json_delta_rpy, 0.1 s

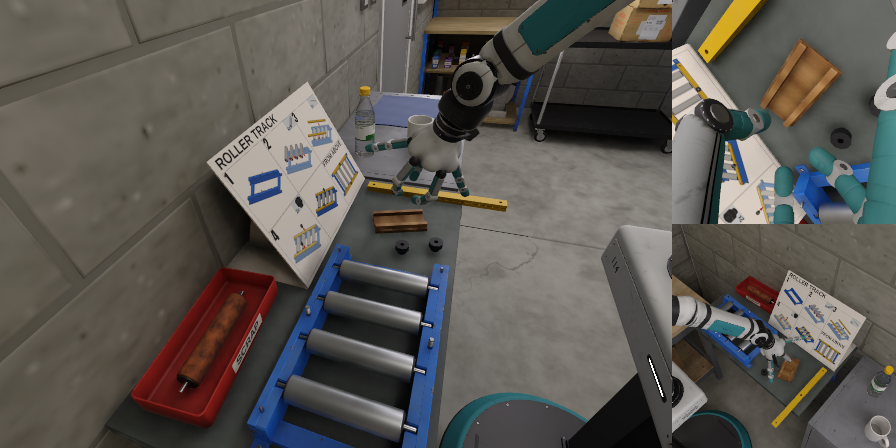R 499 -195 127, 37 -16 -92, 2 99 -16, 47, tips 0 -32 147, 112 -37 130, 18 26 146, -19 26 147, -113 -37 129. Base. Camera 425 426 527, 29 -72 -63, -94 -34 -5

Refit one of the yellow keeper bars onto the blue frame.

{"arm": {"position": {"x": -6.1, "y": -22.0, "z": -1.2}, "rotation": {"roll": 1.0, "pitch": 3.6, "yaw": -0.1}}}
